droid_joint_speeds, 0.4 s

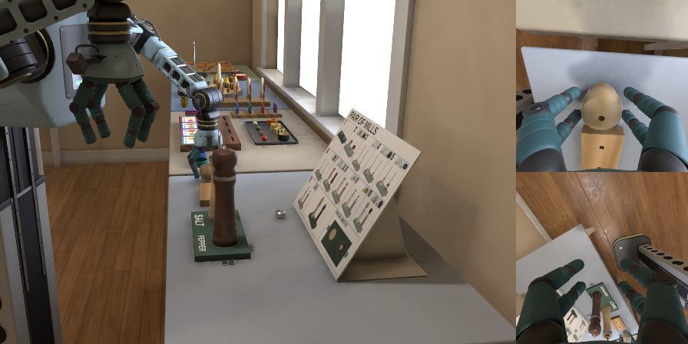R joints 115 95 -89 130 -74 111 50, 314 -360 342, 0 0 -100, -98 21 0, 48, tips 18 -32 131, 19 32 131, -19 32 131, -19 -32 131. L joints 85 96 -123 118 -109 57 45, 297 419 32, 0 0 -100, 95 30 0, 57, tips 19 37 130, 19 -37 131, -19 -37 131, -19 36 131. Torso joints 753. Base. Camera 606 -1130 542, -10 95 -31, 99 11 1

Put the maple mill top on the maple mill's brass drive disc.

[0.00, 0.00, 0.00, 0.00, 0.00, 0.00, 0.00, 0.57, 0.000, 0.000, 0.000, 0.000, 0.000, 0.000, 0.000, 0.000, 0.000, 0.000, 0.000, 0.000, 0.00, 0.00, 0.00, 0.00, 0.00, 0.00, 0.00, 0.68, 0.000, -0.031, 0.000, 0.000, 0.036, -0.002, 0.000, 0.036, -0.002, 0.000, -0.036, -0.002, 0.000, 0.000, 0.000, 0.000]
